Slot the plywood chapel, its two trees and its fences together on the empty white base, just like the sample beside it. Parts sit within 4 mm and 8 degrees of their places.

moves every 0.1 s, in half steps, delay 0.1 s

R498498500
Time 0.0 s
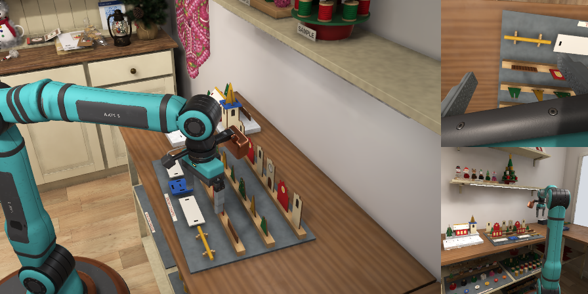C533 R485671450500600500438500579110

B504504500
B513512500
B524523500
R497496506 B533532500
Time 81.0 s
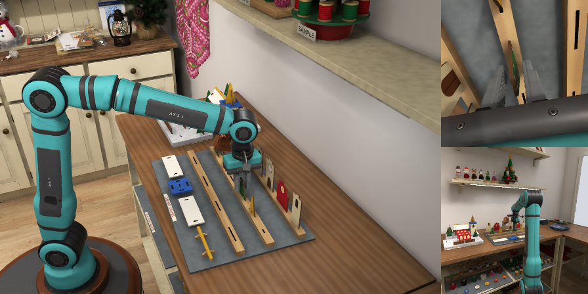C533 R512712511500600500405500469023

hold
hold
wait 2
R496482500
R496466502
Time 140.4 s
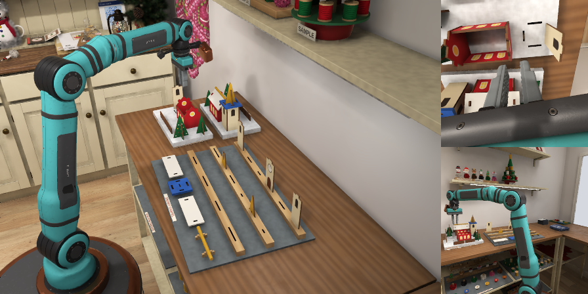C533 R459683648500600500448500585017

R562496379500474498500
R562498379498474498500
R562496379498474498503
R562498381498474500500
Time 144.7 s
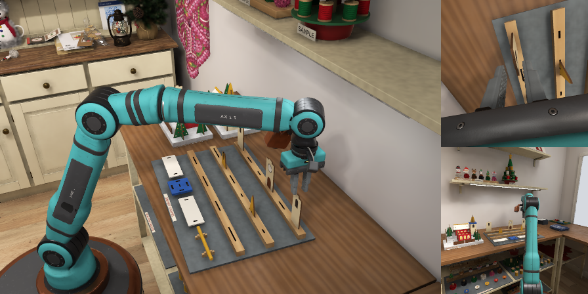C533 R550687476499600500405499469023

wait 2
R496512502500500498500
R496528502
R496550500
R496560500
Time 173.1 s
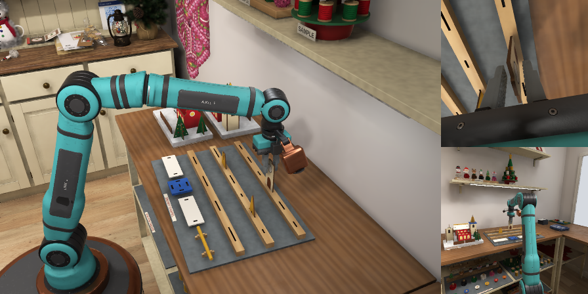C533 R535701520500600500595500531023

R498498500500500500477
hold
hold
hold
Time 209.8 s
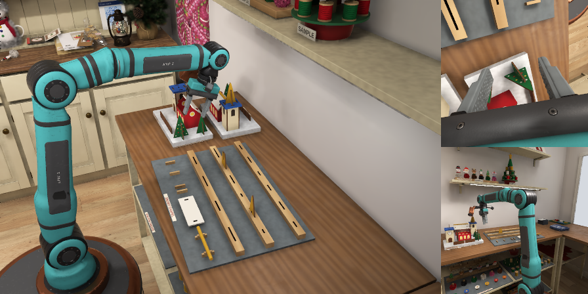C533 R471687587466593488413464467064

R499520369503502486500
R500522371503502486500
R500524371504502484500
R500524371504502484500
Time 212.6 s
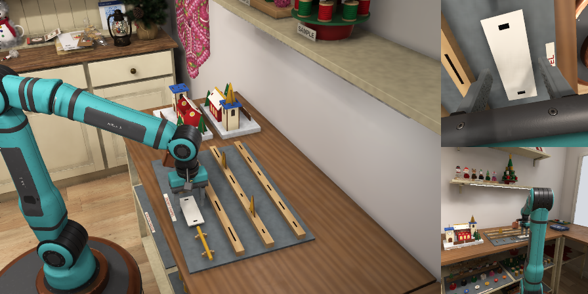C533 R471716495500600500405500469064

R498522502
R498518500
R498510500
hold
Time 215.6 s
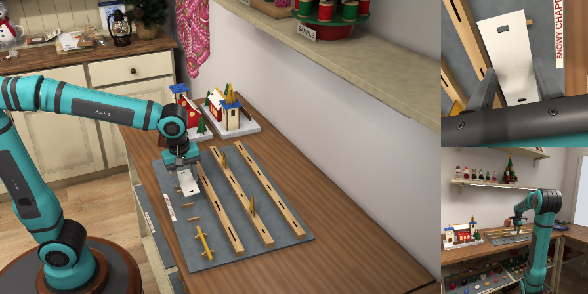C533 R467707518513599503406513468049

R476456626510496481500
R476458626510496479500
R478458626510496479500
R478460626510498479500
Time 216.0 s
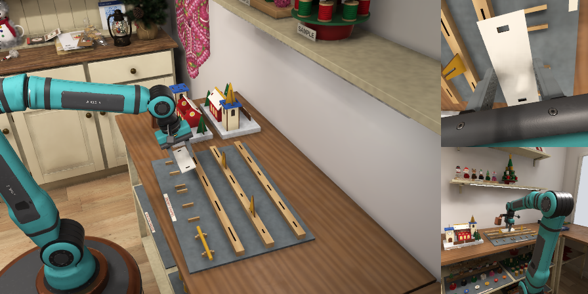C533 R464700540525597508409526468049

R478460626510498481500
R478462626510498481500
R478462626508496481500
R477464628508496479500
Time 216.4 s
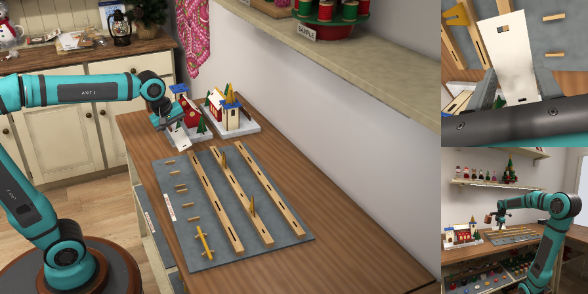C533 R460693562536593513413538469049

R477464628510496479500
R475468630510498479500
R475470630510498481500
R475474630510496481500
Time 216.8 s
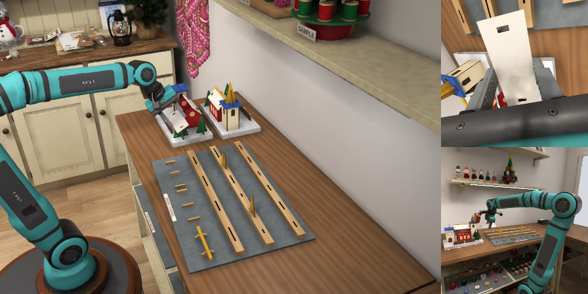C533 R456687585547587517419550469049

R475478630510496481500
R475488632510496479500
R475496632510498479500
R478504626508498481500
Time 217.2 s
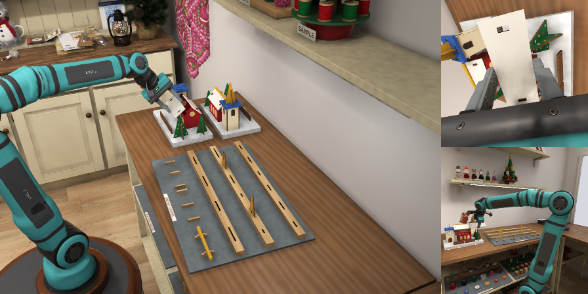C533 R453684605555581521425559471049

R479510616508496481500
R483516593508496485500
R488520565
R504530539503498494500
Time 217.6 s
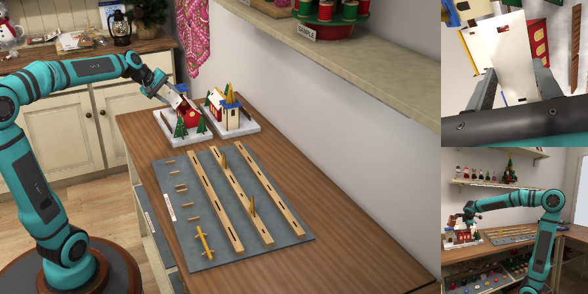C533 R449687627564572526433569473049

R520540524
R529542515
R525532510
R516518504
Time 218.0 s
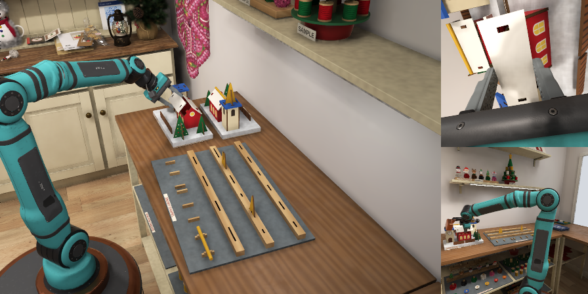C533 R452693632565571527435571473049

hold
R502500498
hold
hold
hold
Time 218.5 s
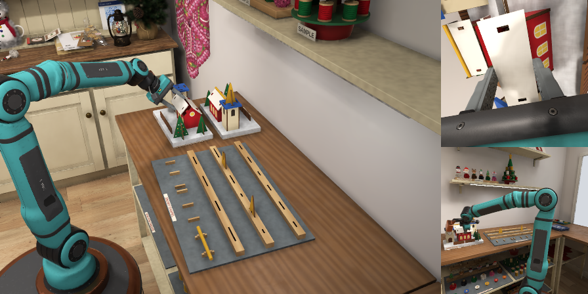C533 R454695633565571527435571473049

hold
hold
R498498496
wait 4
R502500500
R506502501
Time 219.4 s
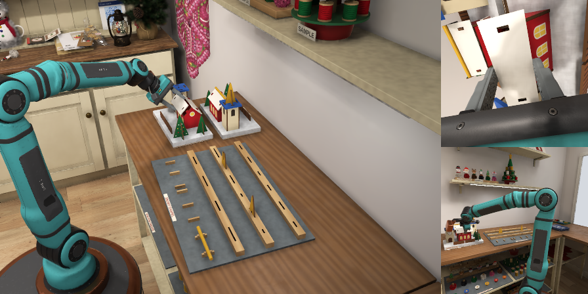C533 R454695632565571527435571473049

R508504503502500500500
R508506503
R506506503
R506506503
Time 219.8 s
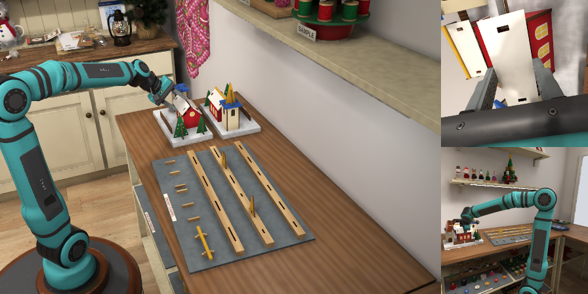C533 R455697633565571527434571473049

R508506501
R508508501
R508508501
R506506501
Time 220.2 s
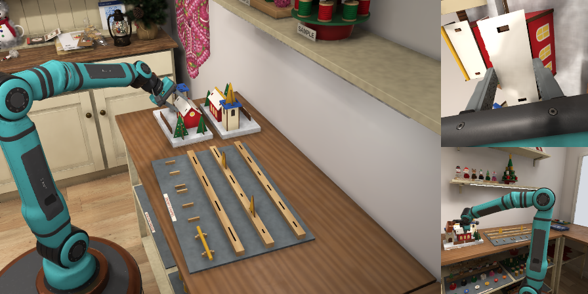C533 R457698634565571527435571473049

R504502500
hold
hold
hold
R500498498500500500510
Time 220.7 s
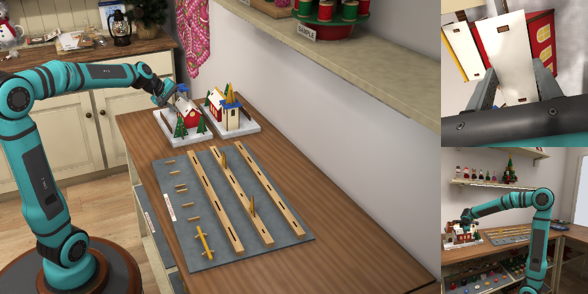C533 R457699634565571527434571473049

R500498498500500500509
hold
R498496498
hold
hold
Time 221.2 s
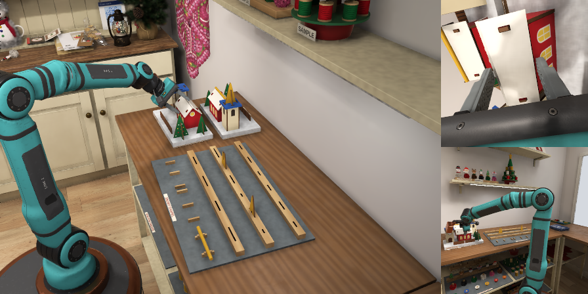C533 R458699634565571527434571473058

hold
R488486495
R477474490
R460452482
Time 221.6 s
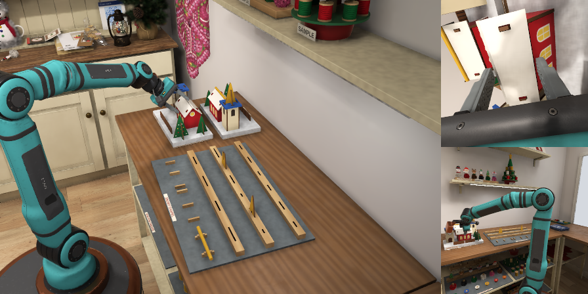C533 R457698634565571527434571473058

R452440477
R458440476
R472450475500500500497
R492466459498500504500
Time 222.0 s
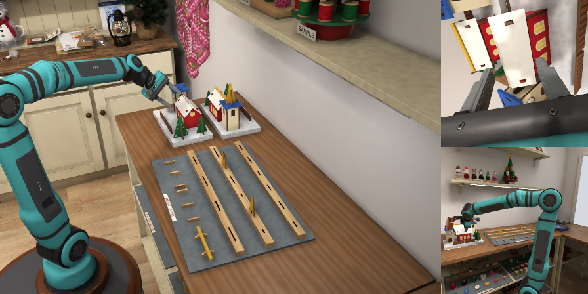C533 R449689630565571527435571473058

R506478434497500508494
R517488403495502512500
R524492382495502514496
R527496370494502516500
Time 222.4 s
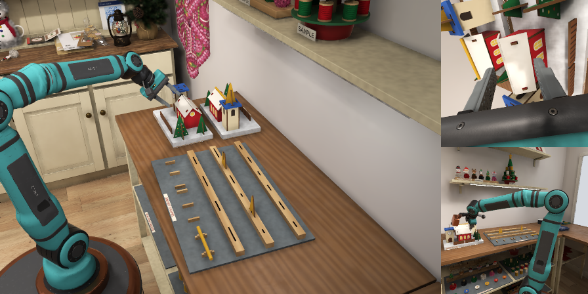C533 R451685618562574525431567472048

R527498366492502517496
R525500364492502517500
R525502364492502517497
R525504364492504515500
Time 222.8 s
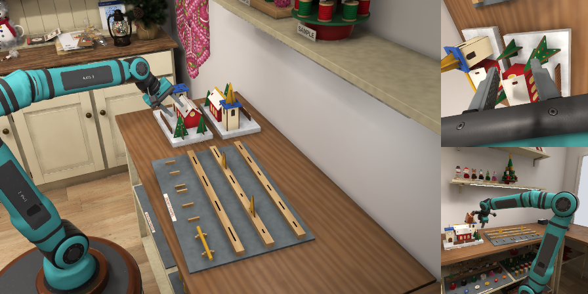C533 R455685594554581522425558470041

R527506364492504515500
R527508364492504515500
R527510364492502517495
R527510364492502517500
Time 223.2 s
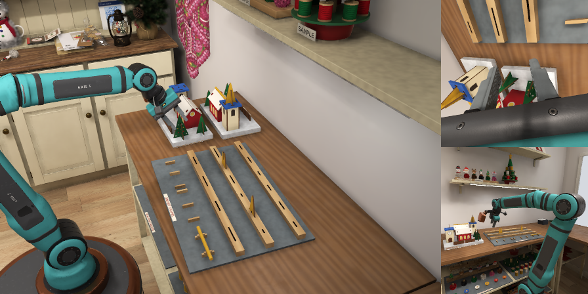C533 R460687574547586519420551469041

R527512364492504517500
R527514364492504517500
R525516364492504515497
R525518364492502515500
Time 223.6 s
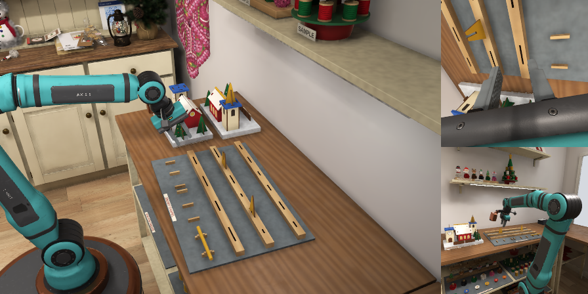C533 R465689547537592515414540468033

R525520364490502517500
R527524364490504517500
R527526364490504517500
R527526364492504517500
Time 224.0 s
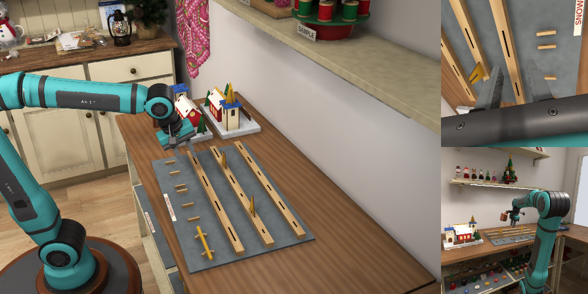C533 R470693524528595511410530468033

R525526364492502517497
R525528366492502517500
R525532366492502517500
R527532366492504517500
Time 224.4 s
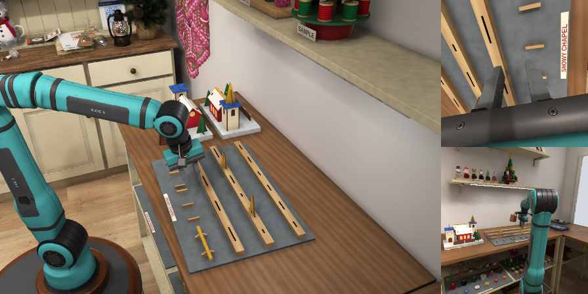C533 R474698500518598508407519468030

R527534366490504517500
R525536368490502517500
R525540372492502515500
R522544382492502515500
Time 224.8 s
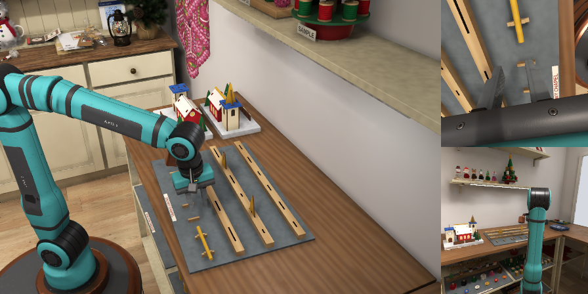C533 R479704477508600504406509468030

R518544397493502513500
R513542429
R506536460
R501522486498500502500
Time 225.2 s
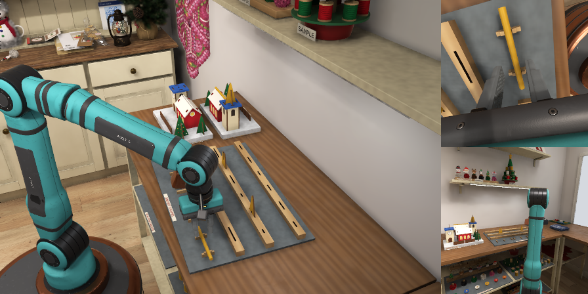C533 R483712461501600501405501469030

hold
hold
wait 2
R498498500
hold
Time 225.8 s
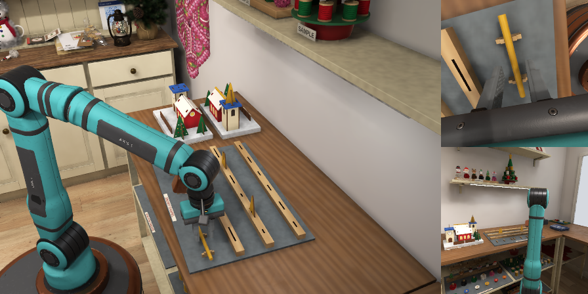C533 R483714460500600500405500469030

R498498502
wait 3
R498510500
R498522500
R498530500
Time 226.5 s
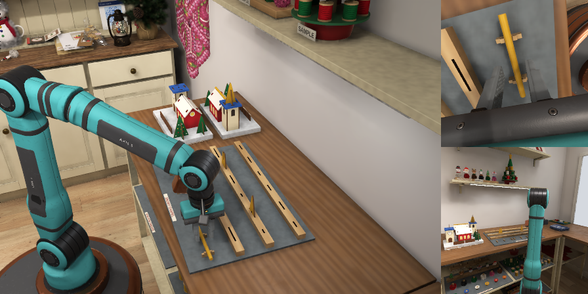C533 R483715460500600500405500469030

R496528502
R496516502
R498506500
R498500500
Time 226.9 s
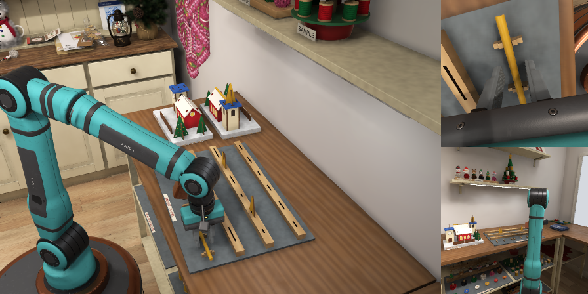C533 R483720460500600500405500469030

R498498500500500500470
hold
hold
hold
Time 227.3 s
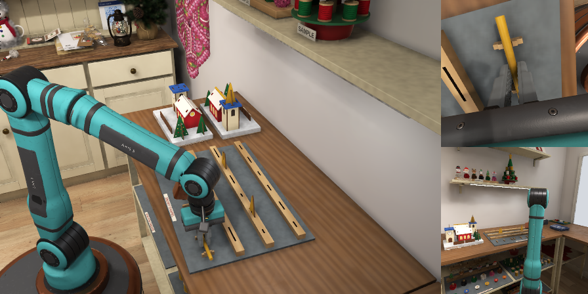C533 R483720460500600500405500469009

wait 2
R498484504
R497470510
R493458533
R490452559
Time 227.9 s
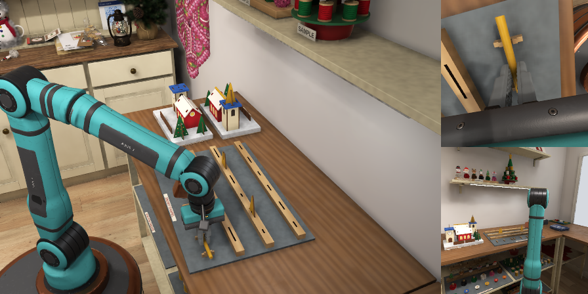C533 R483719460500600500405500469009

R487452591500498500500
R485452609
R482454621
R482456625502498500500
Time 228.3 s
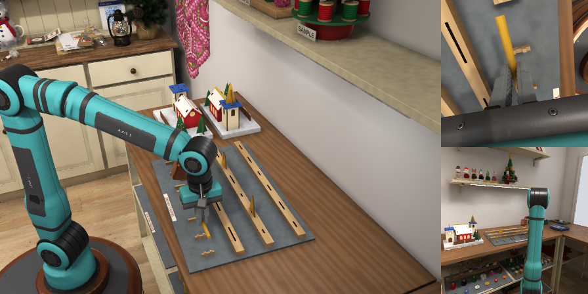C533 R481710474500600500405500468009

R482458627
R482460627502498500500
R482462627
R481464629502498500500
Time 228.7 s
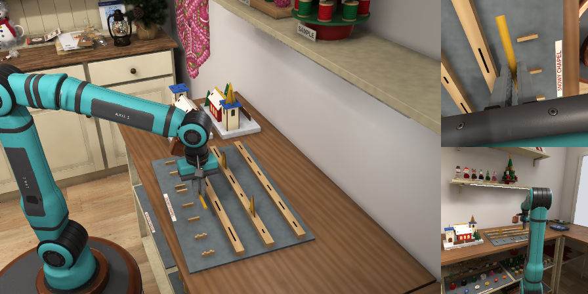C533 R479704493500600500405500468009

R483466629
R481468629502498500500
R483470629
R481470631502498500500
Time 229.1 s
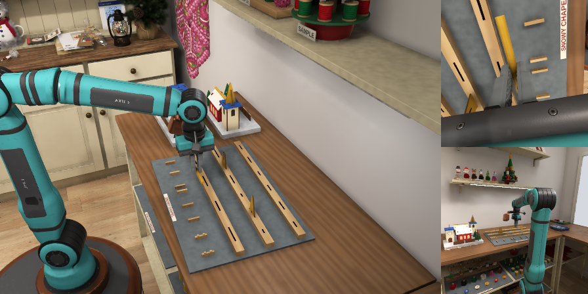C533 R476697519500600500406500467009

R481470631
R483472631502498500500
R483476631
R483478631502498500500
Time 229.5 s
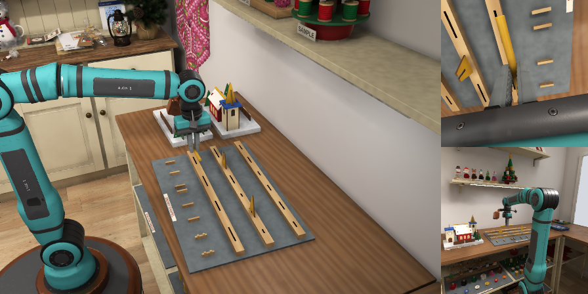C533 R473692542500600499406500466009

R481478631
R481480631502498500500
R483480631
R483484633502498500500
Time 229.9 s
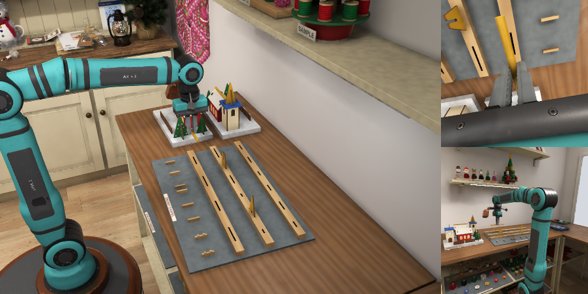C533 R470688565500600499406500465009

R483486633502498500500
R481488633
R483488633502498500500
R483490633
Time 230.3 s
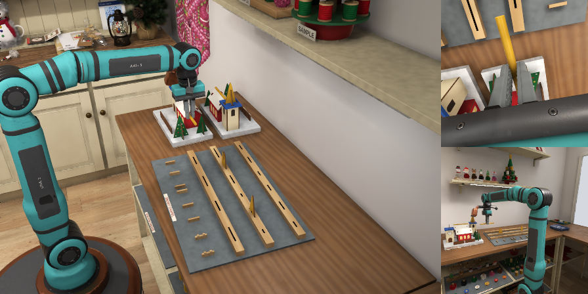C533 R467686588500600500407500464009

R483492633502496500500
R483494631
R483496631
R483502629
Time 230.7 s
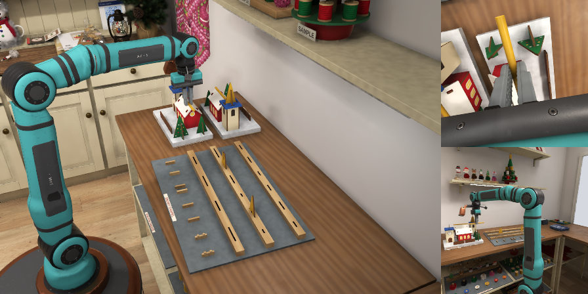C533 R464684611500600500407500463009

R485508615
R487516593
R492522560502498500500
R497526528
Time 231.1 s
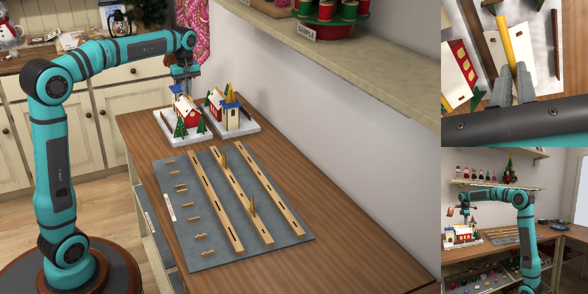C533 R462686632500600500407500462009

R499518508
R500508500500500500500
hold
hold
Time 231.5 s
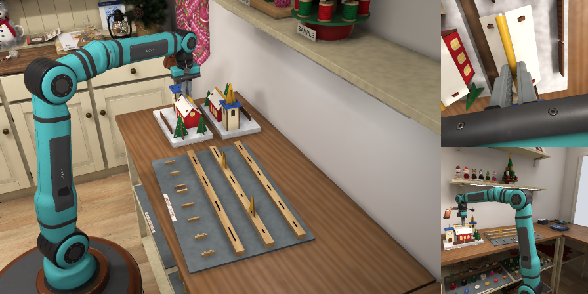C533 R462690636500600500408500462009

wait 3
R498498496
hold
R500496496
hold
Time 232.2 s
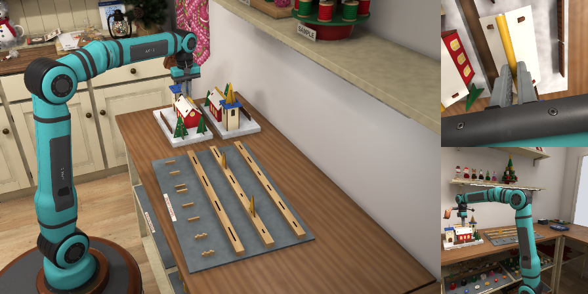C533 R462690636500600500408500462009

hold
R498498498
hold
R498500498
R498504498
R498508498498500500500
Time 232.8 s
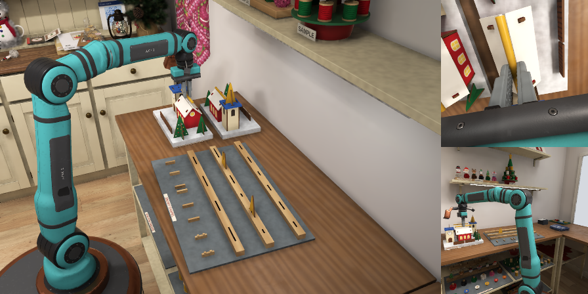C533 R462690636500600500408500462009

R498512498
R500512498498502498500
R500512498
R500510498
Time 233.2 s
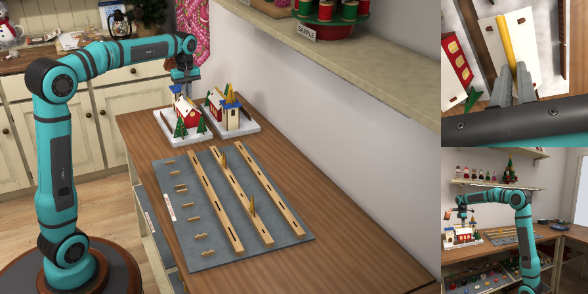C533 R462692636500600499407500462009

R500510498500500500500
R498508498
hold
hold
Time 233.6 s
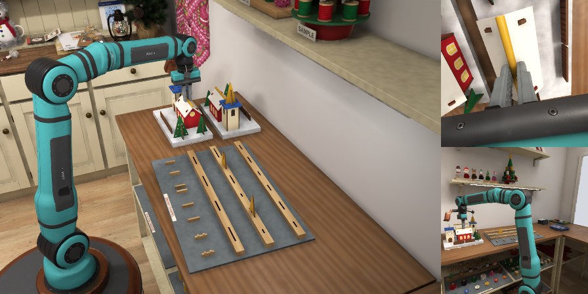C533 R462694636501600499407500463009

hold
R500498498500500500510
hold
hold
R498496498
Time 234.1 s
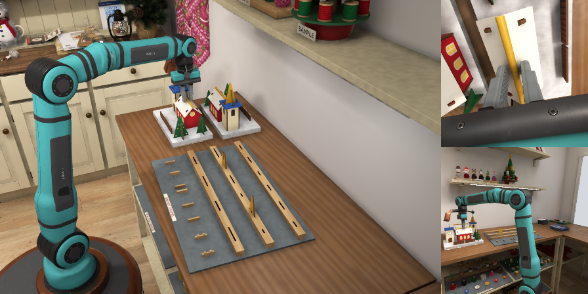C533 R462695636501600499407500463019

hold
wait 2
R498484498
R500470496
R506458480
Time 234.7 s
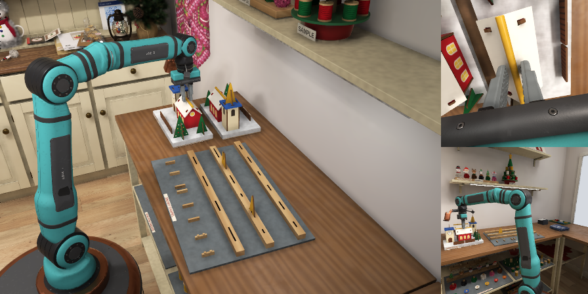C533 R461693636501600499407500463019

R516456461
R529458430
R539462407500502500503
R547468390
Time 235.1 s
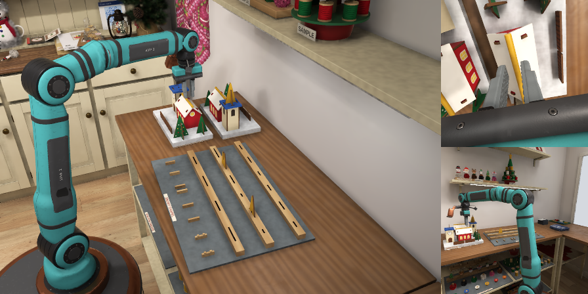C533 R465686628501600499407500463019

R549474384500504500500
R550482382
R550488380500504500500
R550496380
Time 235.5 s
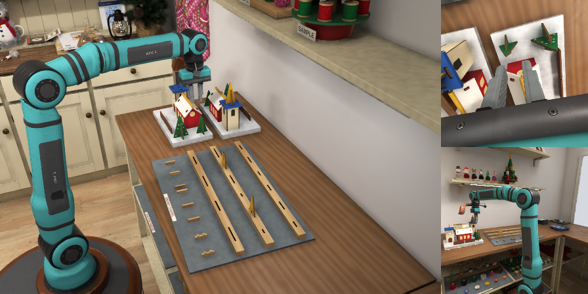C533 R473682610500600499407500464022

R550502380500504500503
R552512382
R552518382
R549526384500502498500
